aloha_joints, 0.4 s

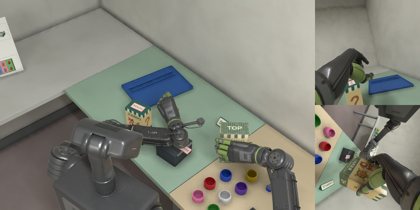R joints 76 68 -61 103 137 -62 -129, 481 -186 290, 68 57 -46, -67 74 -9, 96, tips 16 -13 123, 22 105 125, 4 101 126, -13 101 122, -28 107 100. L joints 62 16 -75 85 -39 -116 104, 617 190 217, 71 55 -43, -6 -56 -82, 20, tips 15 -23 125, 15 -72 126, 6 -44 74, -10 -40 66, -21 -40 60. Torso joints 364. Base. Camera -421 -545 1396, 57 44 -69, 60 -80 -2
[1.084, 0.285, -1.308, 1.488, -0.674, -2.019, 1.806, 0.21, 0.015, -0.023, 0.125, 0.015, -0.072, 0.126, 0.006, -0.044, 0.074, -0.010, -0.040, 0.066, -0.021, -0.040, 0.060, 1.332, 1.182, -1.065, 1.796, 2.395, -1.086, -2.258, 1.00, 0.016, -0.013, 0.123, 0.022, 0.105, 0.125, 0.004, 0.101, 0.126, -0.013, 0.101, 0.122, -0.028, 0.107, 0.100, 0.364, 0.000, 0.000, 0.000]

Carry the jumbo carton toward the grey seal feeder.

[1.083, 0.284, -1.305, 1.478, -0.671, -2.012, 1.811, 0.21, 0.015, -0.023, 0.125, 0.014, -0.071, 0.125, 0.006, -0.044, 0.073, -0.010, -0.040, 0.066, -0.021, -0.040, 0.059, 1.334, 1.172, -1.068, 1.788, 2.391, -1.087, -2.257, 0.90, 0.015, -0.001, 0.126, 0.021, 0.099, 0.126, 0.004, 0.094, 0.126, -0.012, 0.099, 0.122, -0.028, 0.107, 0.100, 0.364, -0.058, -0.095, 0.004]
